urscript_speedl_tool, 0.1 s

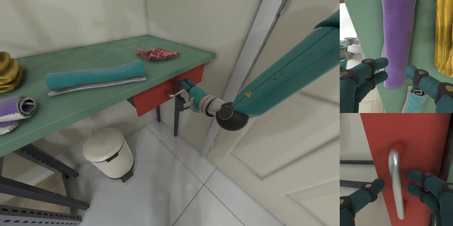R 37 267 391, -49 25 83, -13 -97 22, 33, tips 0 -26 145, 12 25 147, -12 24 147. L -398 41 117, -5 99 9, -47 -10 88, 25, tips 0 22 145, 12 -20 146, -12 -20 147. Base. Head -18 45. Camera 1039, 0 71 71, 100 0 0

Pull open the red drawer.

speedl(in_tool([0.000, 0.000, 0.000, 0.00, 0.00, 0.00]), a=5) # right
rq_move(206) # right
set_thumb([0.000, 0.013, 0.000]) # right
set_index([0.000, -0.013, 0.000]) # right
set_middle([0.000, -0.013, 0.000]) # right
speedl(in_tool([0.000, 0.000, 0.000, 0.00, 0.00, 0.00]), a=5) # left
rq_move(206) # left
set_thumb([0.000, 0.000, 0.000]) # left
set_index([0.000, 0.000, 0.000]) # left
set_middle([0.000, 0.000, 0.000]) # left
set_base([0.000, 0.000, 0.00])
set_head([0.00, 0.00])
